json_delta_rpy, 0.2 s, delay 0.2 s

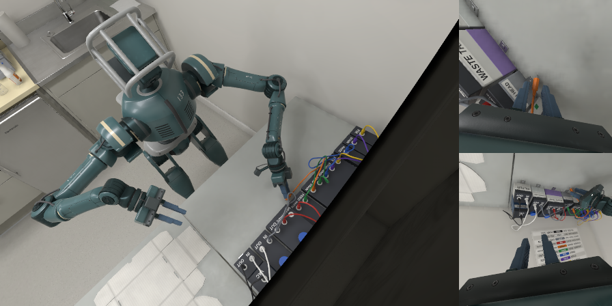R 456 -239 321, 70 41 -58, -50 87 1, 25. L 572 131 39, 50 -20 -84, -46 76 -45, 25. Base. Camera 842 -210 1039, -50 27 -82, 69 70 -19

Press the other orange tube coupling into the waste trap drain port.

{"left": {"position": {"x": 0.4, "y": -0.2, "z": -1.1}}}
